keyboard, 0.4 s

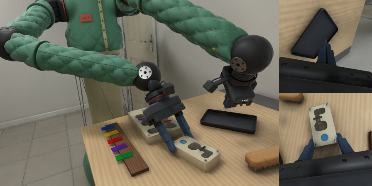R 83 304 445, 37 79 -49, -80 0 -60, 60. L 256 253 552, 6 82 58, 0 -58 82, 1. Camera 328, -3 33 94, 100 10 0

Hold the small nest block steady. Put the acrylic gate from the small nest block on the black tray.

R> x7 L> d7 f26 w8 i8 e9 j2 x1
